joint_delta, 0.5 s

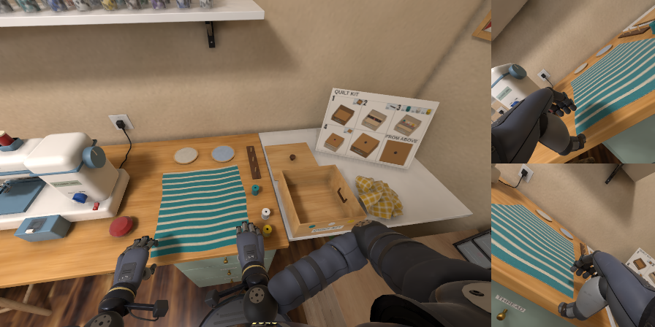R joints 36 24 -108 123 -34 -105 99, 338 -31 41, 43 0 -90, 90 0 43, 61, tips 15 9 125, 21 85 126, 4 85 125, -12 86 122, -28 88 109. L joints 7 71 -78 134 -48 -68 107, 335 249 43, 42 0 -91, -91 0 -42, 48, tips 15 -17 124, 21 -79 126, 4 -81 125, -12 -83 122, -28 -84 109. Torso joints 697. Base. Head -8 48. Camera 129 -11 657, 66 -9 -74, -14 -99 0

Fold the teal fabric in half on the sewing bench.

R492505501477503522511493t500505500i500498500m500499500r500498500l500499500 L500480501470501511503507t500506500i500497500m500499500l500500500 B500500500
